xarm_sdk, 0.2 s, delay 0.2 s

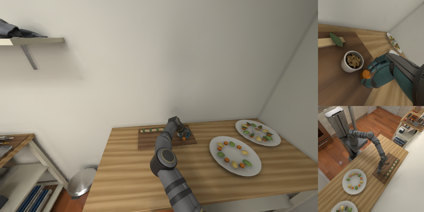R 625 -96 32, 0 0 -100, 26 -96 0, 31, tips 13 17 105, 18 61 106, 3 60 106. Base. Camera 30 151 689, 85 -8 -52, -9 -100 0
arm.set_servo_cartesian([624.9, -96.1, 32.3, -180.0, 0.0, 15.2])
arm.set_gripper_position(329)
arm.move_thumb(12.5, 16.8, 104.7)
arm.move_index(17.7, 60.9, 105.6)
arm.move_middle(3.1, 60.3, 105.8)
base.move(0.0, 0.0, 0.0)

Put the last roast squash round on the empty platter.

arm.set_servo_cartesian([625.1, -95.5, 22.9, -180.3, 0.2, 15.2])
arm.set_gripper_position(214)
arm.move_thumb(12.5, 21.6, 103.8)
arm.move_index(17.7, 56.3, 104.6)
arm.move_middle(3.1, 55.6, 104.8)
base.move(0.1, 0.1, 0.0)
